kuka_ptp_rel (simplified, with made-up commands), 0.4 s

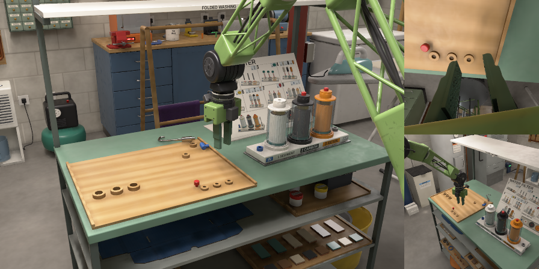R joints -13 33 102 0 45 -17, 811 176 109, 0 0 -100, 51 -86 0, 32. Torso joints 546. Base. Camera -224 540 592, 89 -26 -38, -28 -96 0

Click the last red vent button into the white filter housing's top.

PTP_REL {A1 -5.85, A2 2.10, A3 3.23, A4 -0.76, A5 -5.36, A6 -1.24}
